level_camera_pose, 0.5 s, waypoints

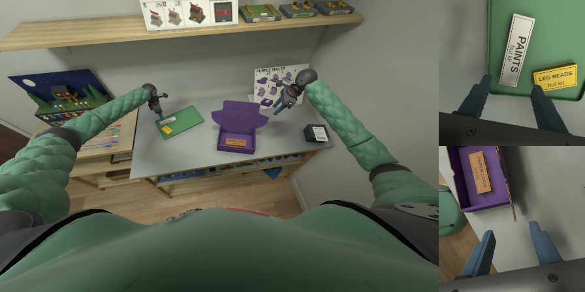R 319 609 604, -34 94 5, 13 -1 99, 47. L -424 798 733, -1 100 -1, 42 0 -91, 54. Base. Camera 887, 0 86 51, 100 0 0
R580652401466594505513499599047 L394699433499600499542500409054 B500500500

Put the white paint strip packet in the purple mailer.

L401714436499600500542500409054
